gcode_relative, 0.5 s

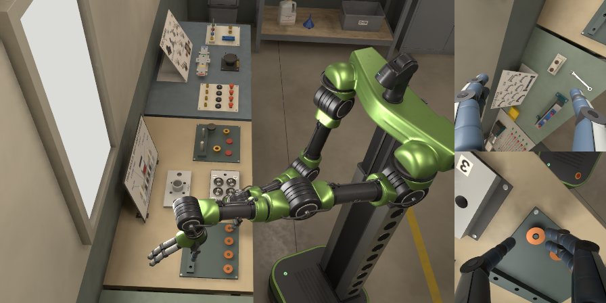R 510 -183 912, 0 0 -100, -38 93 0, 47, tips 0 -33 146, 12 31 147, -12 31 146. L 846 160 1351, 49 -4 -87, -87 -1 -49, 126, tips 0 75 145, 12 -74 147, -12 -74 147. Base. Camera 972 828 2561, -27 -63 -73, -93 35 4

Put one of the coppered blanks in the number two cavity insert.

T1 G91 G1 X2.3 Y5.7 Z-9.1 A-0.2 B0.0 C0.0 S47.2
T2 G91 G1 X0.3 Y0.4 Z0.0
